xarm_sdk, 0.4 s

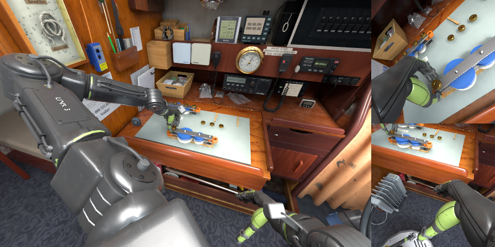R 281 141 64, -42 30 -86, 73 67 -12, 96, tips 15 -12 123, 21 106 124, 4 106 125, -13 107 122, -28 104 102. L 291 578 72, -1 0 -100, -81 -59 1, 30, tips 14 -24 124, 24 -69 125, 6 -70 125, -10 -40 66, -22 -39 60. Base. Head 59 38. Camera 63 77 528, 40 67 -62, 86 -51 0
right.set_servo_cartesian([281.0, 141.0, 63.6, -171.9, -30.0, 128.5])
right.set_gripper_position(850)
right.move_thumb(15.0, -12.0, 123.1)
right.move_index(21.1, 105.7, 124.2)
right.move_middle(4.0, 106.3, 125.3)
right.move_ring(-12.5, 106.7, 121.6)
right.move_little(-28.1, 104.4, 102.2)
left.set_servo_cartesian([290.9, 578.1, 72.5, 179.6, 0.3, -54.0])
left.set_gripper_position(268)
left.move_thumb(14.4, -24.1, 124.4)
left.move_index(24.1, -69.4, 125.0)
left.move_middle(6.2, -69.5, 125.1)
left.move_ring(-10.1, -40.1, 65.7)
left.move_little(-21.7, -39.3, 59.7)
base.move(0.0, 0.0, 0.0)
head.move(59.4, 38.5)

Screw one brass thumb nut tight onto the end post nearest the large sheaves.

right.set_servo_cartesian([281.0, 141.0, 63.7, -171.9, -30.1, 128.4])
left.set_servo_cartesian([292.0, 579.2, 71.0, 179.9, 0.1, -9.7])
left.set_gripper_position(168)
left.move_thumb(14.7, -30.6, 124.4)
left.move_index(24.2, -63.6, 125.1)
left.move_middle(6.2, -62.9, 125.2)
left.move_ring(-10.1, -40.4, 66.1)
left.move_little(-21.4, -39.3, 59.7)
base.move(0.1, 0.0, 0.0)
